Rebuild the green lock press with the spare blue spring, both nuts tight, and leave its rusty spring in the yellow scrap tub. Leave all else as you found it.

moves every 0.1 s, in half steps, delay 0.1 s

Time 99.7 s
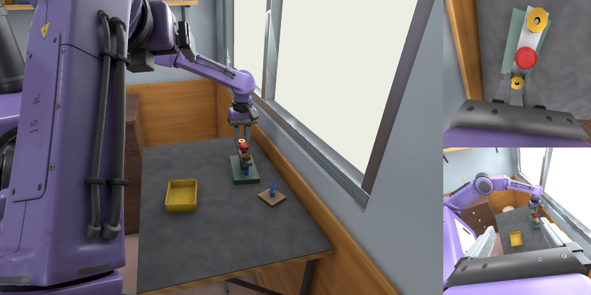C530 R476526363506545589600493497094e472566260 L517622461500600500407500463026e440536446

L499500501500354500500
L499500501500360500500
L499500501500398500500
L500500500500442500500
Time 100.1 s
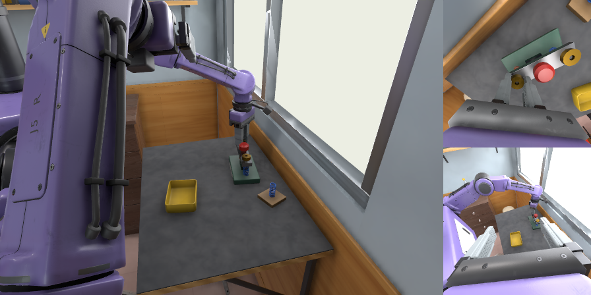C530 R476526363506545589600493497094e472566260 L517622461500600500452500412026e440536444

hold
hold
hold
hold
L499500501500500500510
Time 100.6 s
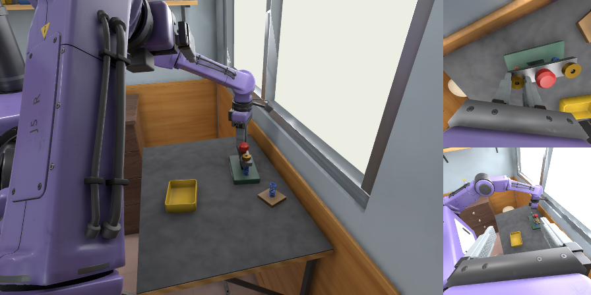C530 R476526363506545589600493497094e472566260 L517622461500600500468500405026e441536443

L499500501500500500509
hold
hold
L500500500500524500500
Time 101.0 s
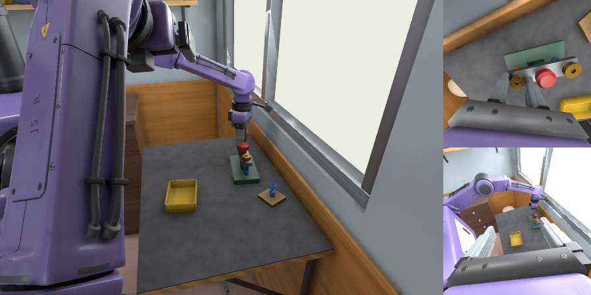C530 R476526363506545589600493497094e472566260 L517622461500600500468500405035e441536443

L500500500500566500500
L500500500500604500500
L500500500500628500500
L500500500500638500500e492502531
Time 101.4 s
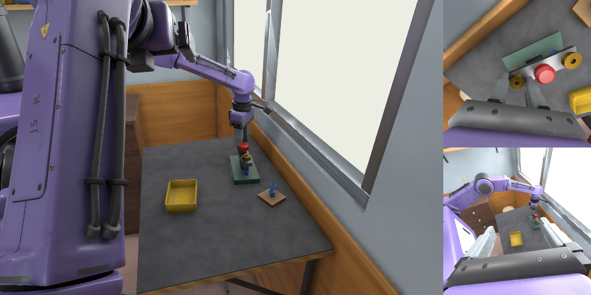C530 R476526363506545589600493497094e472566260 L517622461500600500443500418035e440536444

L499500499500642500500
L500498500500642500500
L500498500500642500500
L500500500499640501500
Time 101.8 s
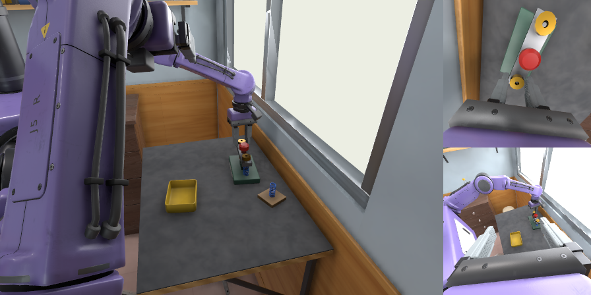C530 R476526363506545589600493497094e472566260 L517622461500600500401500490035e439537450

L500500500499640501500
L500500500500640500500
L499500501500642500500
L499500501500642500500
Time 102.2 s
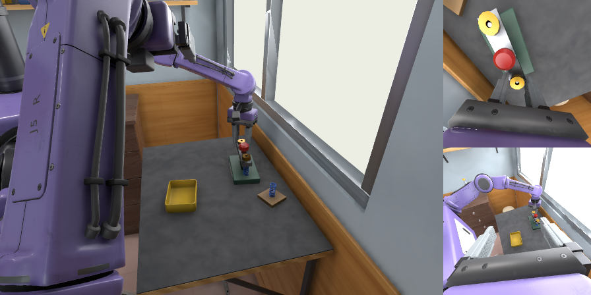C530 R476526363506545589600493497094e472566260 L517622461500600500416500555035e439538452

L499500501500642500500e492514531
L500500500500642500500
L500500500500642500500
L500500500500642500500
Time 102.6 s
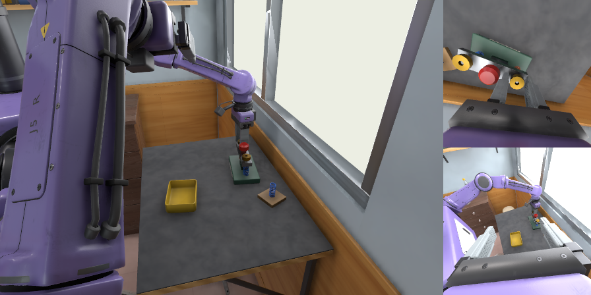C530 R476526363506545589600493497094e472566260 L517622461500600500480500598035e437539457

L500500500500642500500
L500500500500640500500
L500500500500640500500
L499500501500640500500e494520524
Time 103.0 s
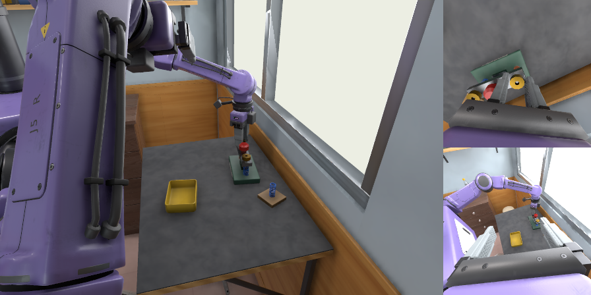C530 R476526363506545589600493497094e472566260 L517622461500600500555500583035e437542460

L499500501500642500500
L500500500500642500500
L500500500500642500500
L500500500500642500500
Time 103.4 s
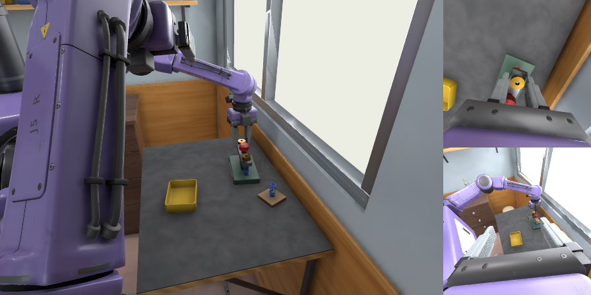C530 R476526363506545589600493497094e472566260 L517622461500600500598500520035e436545464

L500500500500642500500e496524517
L500500500500642500500
L500500503500640500500
L500500503500640500500
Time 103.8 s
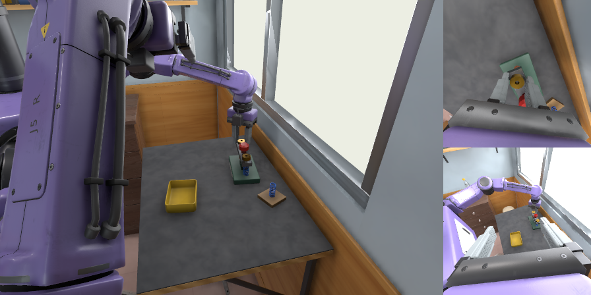C530 R476526363506545589600493497094e472566260 L517622461500600500577500437035e435549467

L500500500500642500500
L500500500500642500500e495524512
L500500500499642499500
L500500500500618500500
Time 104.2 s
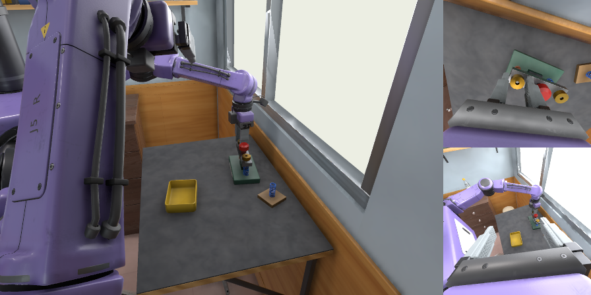C530 R476526363506545589600493497094e472566260 L517622461500600500510500401035e434552468

L500500500500576500500
L500500500500536500500
hold
L500500500500502500480
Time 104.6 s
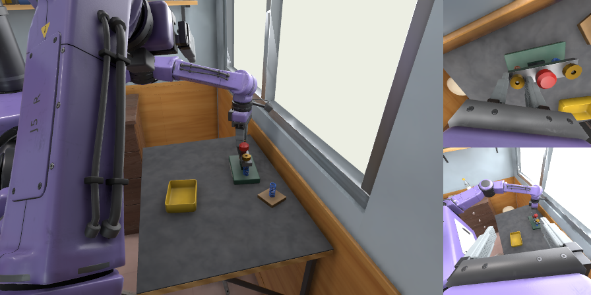C530 R476526363506545589600493497094e472566260 L517622461500600500469500405035e434554469

hold
L500500500500500500500
hold
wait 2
L500500500500454500500
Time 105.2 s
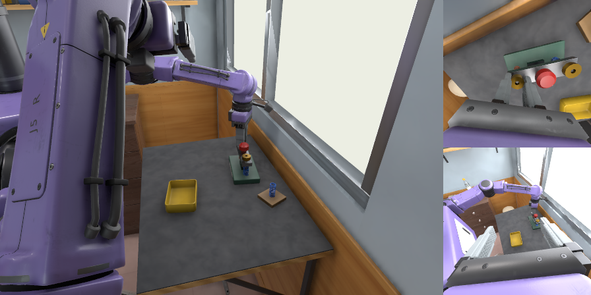C530 R476526363506545589600493497094e472566260 L517622461500600500467500405026e434554469

L500500500500408500500e502490496
L500500500500370500500
L500498500500356500500
L500500500500352500500
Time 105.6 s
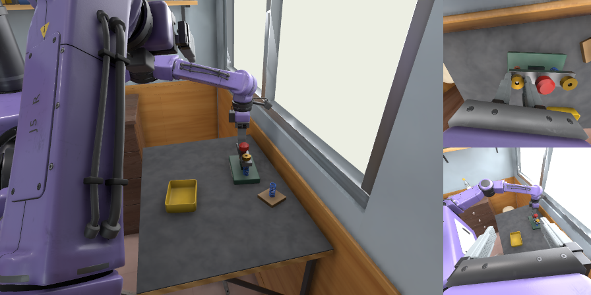C530 R476526363506545589600493497094e472566260 L517622461500600500514500401026e434551468

L500500500500350500500e504480489
L500500500500350500500
L500500500500350500500
L500500500500350500500
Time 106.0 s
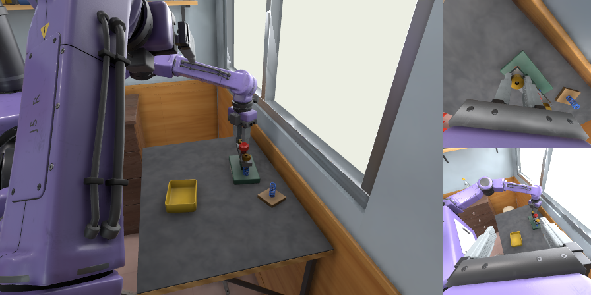C530 R476526363506545589600493497094e472566260 L517622461500600500576500435026e435549467

L500500500500350500500
L500500500500350500500e505482485
L500500500500350500500
L500500500500350500500
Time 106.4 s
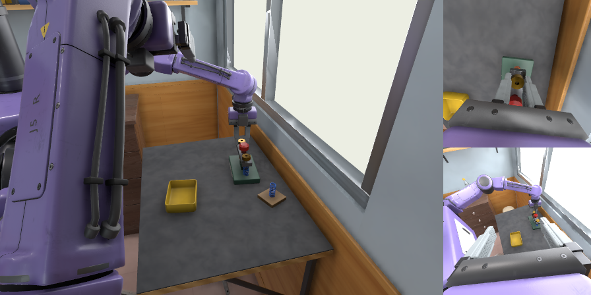C530 R476526363506545589600493497094e472566260 L517622461500600500599500513026e436545464

L500500500500350500500
L500500500500350500500
L500500500500350500500
L500500500500350500500e506484479
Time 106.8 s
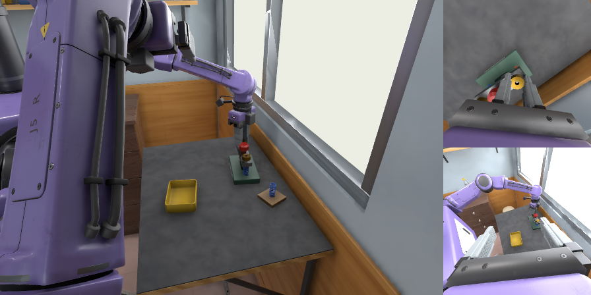C530 R476526363506545589600493497094e472566260 L517622461500600500557500582026e437542460

L500500500500352500500
L500500500500352500500
L500500500500350500500
L500500500500350500500
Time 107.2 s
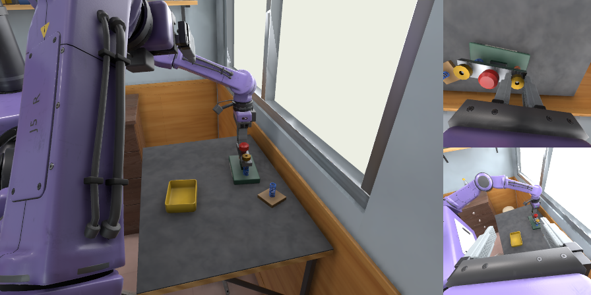C530 R476526363506545589600493497094e472566260 L517621461500600500479500598026e437539457

L500500500500350500500
L500500500500350500500
L500500500500350500500e506494476
L500500500500350500500
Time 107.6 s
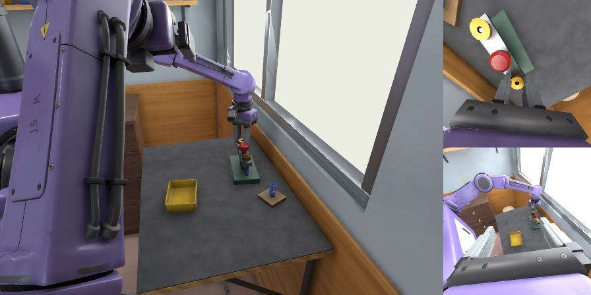C530 R476526363506545589600493497094e472566260 L517621461500600500414500550026e439537452

L500500500500350500500
L500498500500350500500
L500498500500350500500
L500500500500352500500
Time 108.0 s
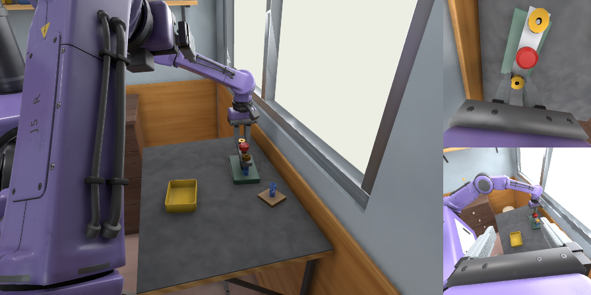C530 R476526363506545589600493497094e473566260 L517621461500600500405500470026e439536448

L500500500500358500500
L500500500500396500500
hold
hold
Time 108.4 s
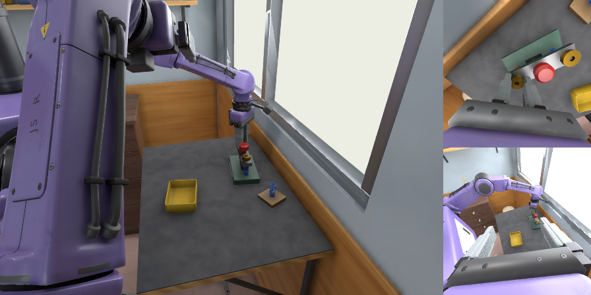C530 R476526363506545589600493497094e473566260 L517621461500600500453500412026e440536443

hold
hold
hold
L500500500500500500510
L500500500500500500509
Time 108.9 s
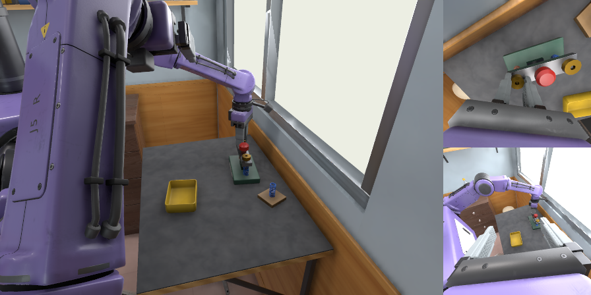C530 R476526363506545589600493497094e473566260 L517621461500600500461500408026e441536443

hold
hold
L499500501500524500500
L499500501500564500500
L499500501500604500500
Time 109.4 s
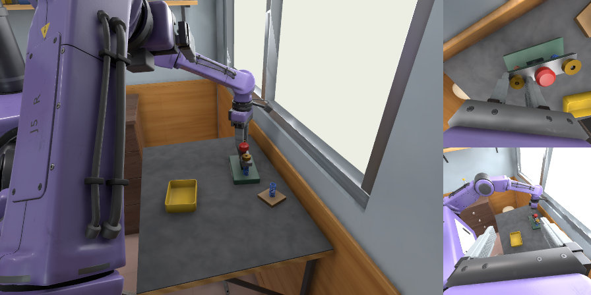C530 R476526363506545589600493497094e473566260 L517621461500600500460500409035e441536443

L500498500500628500500
L500500500500638500500e494502532
L500500500500642500500
L500500500500642500500
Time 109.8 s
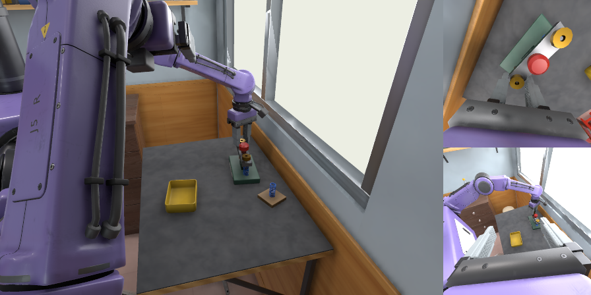C530 R476526363506545589600493497094e473566260 L517621461500600500414500449035e440536446

L500498500500642500500
L500500500500642500500
L500500500500642500500
L499500501500642500500
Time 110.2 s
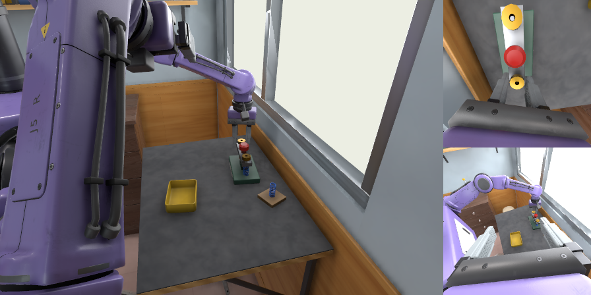C530 R476526363506545589600493497094e472566260 L517621461500600500406500535035e439537452

L499500501500642500500
L499500501500640500500
L500500500500640500500e494516529
L500500500500640500500
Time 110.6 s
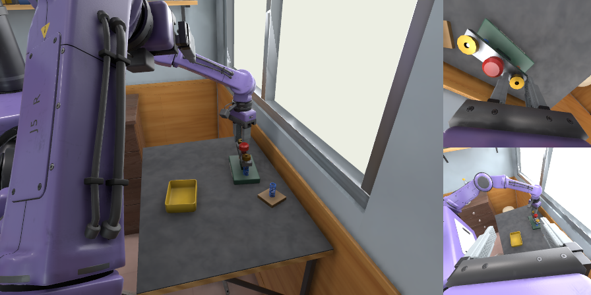C530 R476526363506545589600493497094e472566260 L517621461500600500450500586035e438538455

L500498500500642500500
L500500500500642500500
L500500500500642500500
L500500500500642500500
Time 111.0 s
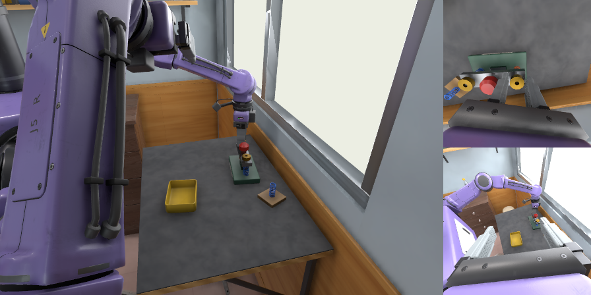C530 R476526363506545589600493497094e472566260 L517621461500600500535500594035e437541460

L500500500500642500500e494520521
L500500500500642500500
L500500500500640500500
L500500500500640500500
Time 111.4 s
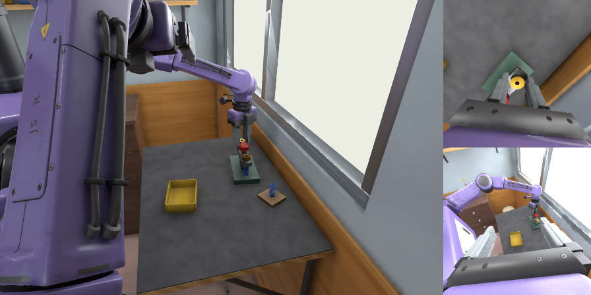C530 R476526363506545589600493497094e472566260 L517621461500600500591500541035e436544463

L500498500500640500500e492520518
L500500500500642500500
L500500500500642500500
L500500500500642500500
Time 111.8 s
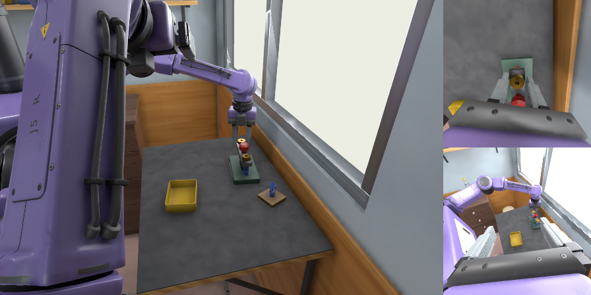C530 R476526363506545589600493497094e472566260 L517621461500600500597500475035e435547465

L501500501499642499500e493526517
L500500500499642499500
L500500500499642499500
L499500501500642500500
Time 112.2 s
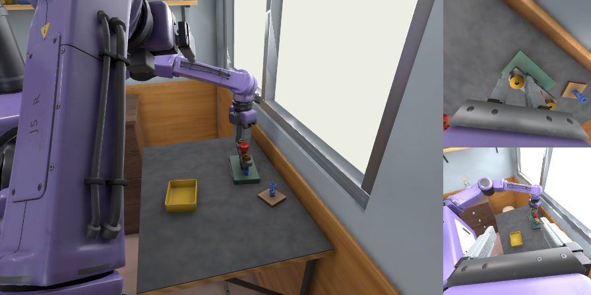C530 R476526363506545589600493497094e472566260 L517621461500600500550500414035e435550467

L499500501500640500500
L500500500500618500500
L500500500500576500500
hold
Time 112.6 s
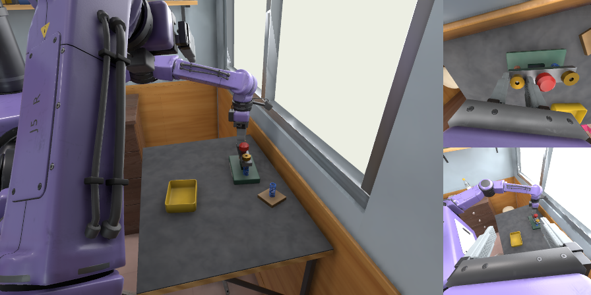C530 R476526363506545589600493497094e473566260 L517621461500600500477500403035e434553469

hold
L500500500500502500480
hold
hold
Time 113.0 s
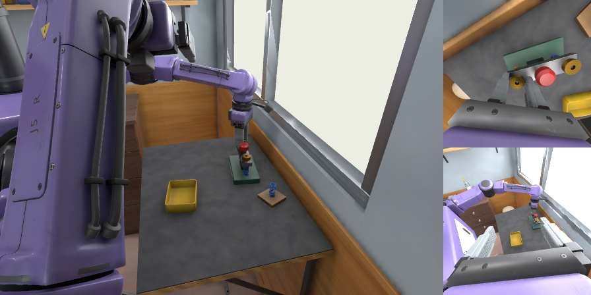C530 R476526363506545589600493497094e473566260 L517621461500600500461500408026e434554469

hold
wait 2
L500500500500456500500e499502501
L500500500500412500500
L500500500500376500500
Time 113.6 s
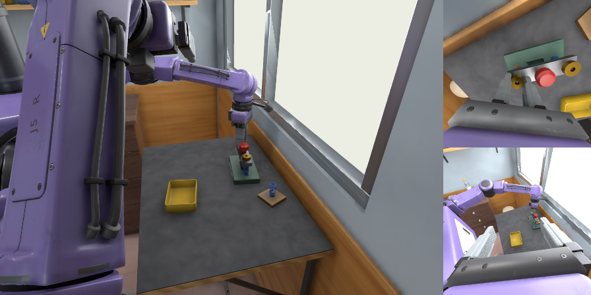C530 R476526363506545589600493497094e473566260 L517621461500600500471500404026e434554469

L500500500500364500500
L500500500500360500500
L500500500500358500500
L500500500500358500500e502480490
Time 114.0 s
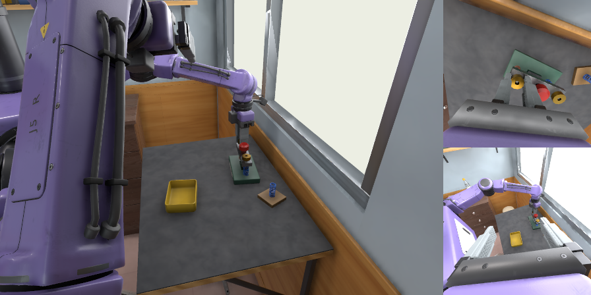C530 R476526363506545589600493497094e472566260 L517621461500600500543500410026e435551468

L500500500500358500500
L500500500500358500500
L500500500500358500500
L500500500500358500500e507482486
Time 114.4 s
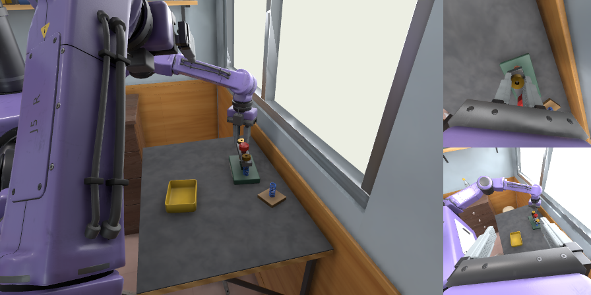C530 R476526363506545589600493497094e473566260 L517621461500600500594500467026e435547466

L500500500501358501500
L500500500501358501500
L500500500500358500500
L499500501500358500500
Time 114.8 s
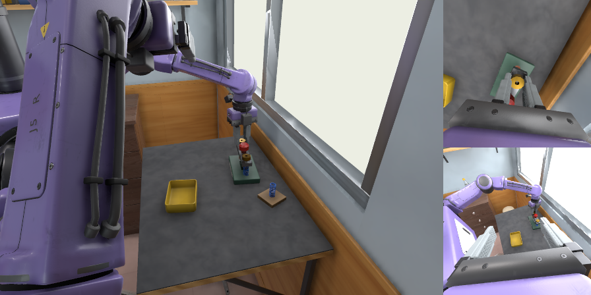C530 R476526363506545589600493497094e472566260 L517621461500600500590500544026e436544463

L499500501500358500500
L499500501500358500500e505484482
L500500500500358500500
L500500500500358500500
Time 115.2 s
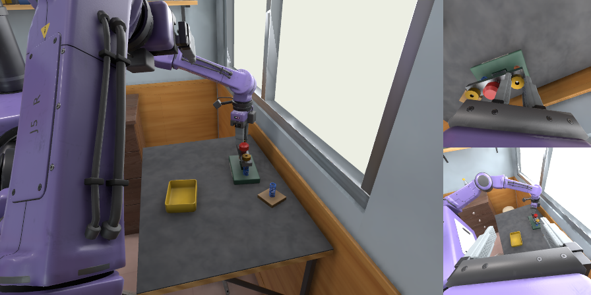C530 R476526363506545589600493497094e472566260 L517621461500600500523500597026e437540459

L500500500499360501500
L500500500499358501500
L500500500500358500500
L500500500500358500500
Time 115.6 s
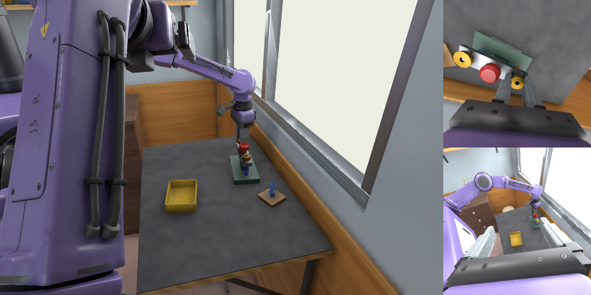C530 R476526363506545589600493497094e472566260 L517621461500600500456500590026e438539456

L500500500500358500500e506492479
L500500500500358500500
L500500500500358500500
L500500500500358500500
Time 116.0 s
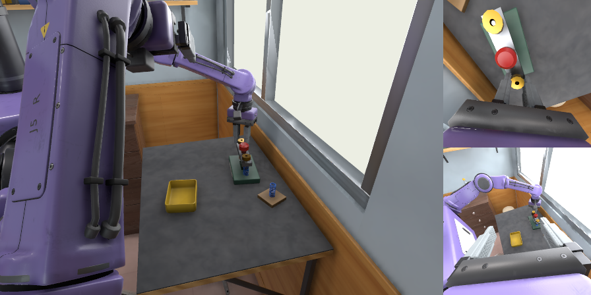C530 R476526363506545589600493497094e472566260 L517621461500600500405500532026e439537452

L500500500500358500500
L500500500500358500500
L500500500500358500500
L500500500500358500500
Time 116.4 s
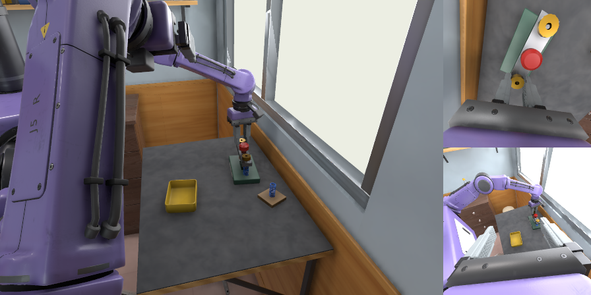C530 R476526363506545589600493497094e472566260 L517621461500600500415500447026e440536446

L500500500500366500500
L500500500500402500500
hold
hold
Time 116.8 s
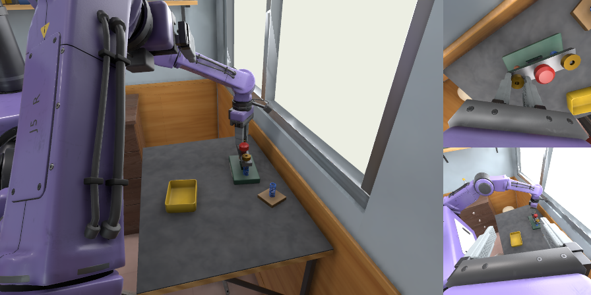C530 R476526363506545589600493497094e472566260 L517621461500600500457500409026e440536443

L500500500500494500500
hold
hold
hold
L500500500500500500510
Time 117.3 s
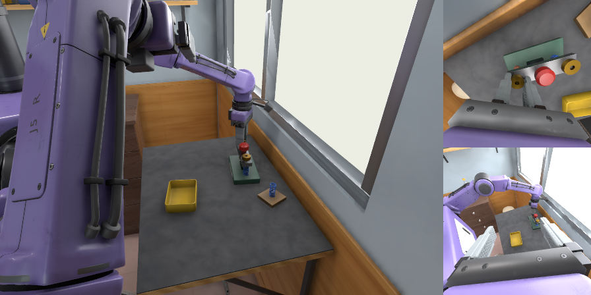C530 R476526363506545589600493497094e472566260 L517621461500600500462500407026e441536443

L500500500500500500509
hold
hold
L500500500500524500500
L500500500500566500500
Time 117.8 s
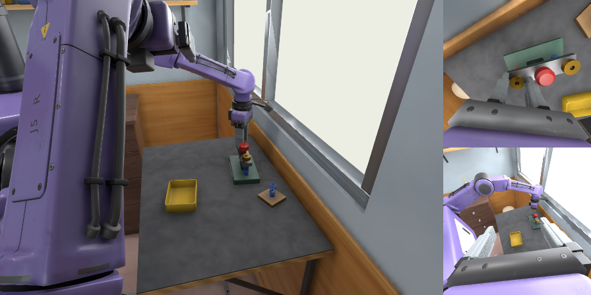C530 R476526363506545589600493497094e472566260 L517621461500600500462500407035e441536443

L500500500500606500500
L499500501500628500500e492500531
L499500501500638500500
L499498501500640500500
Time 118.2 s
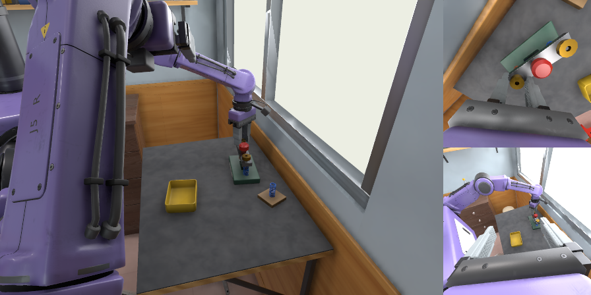C530 R476526363506545589600493497094e472566260 L517621461500600500425500433035e440536445

L500498500500642500500
L500500500500642500500
L500500500500642500500
L500500500499642501500
